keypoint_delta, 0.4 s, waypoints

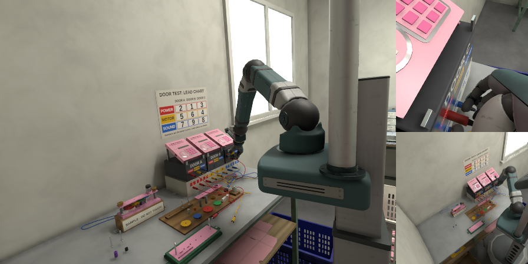R 158 420 1272, -62 78 11, 67 45 59, 13, tips 17 27 106, 17 66 107, 6 44 67. Camera 527, -2 18 98, 99 10 0

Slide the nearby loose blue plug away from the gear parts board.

R558447445496498502516507514t500492500i499509500m500499507
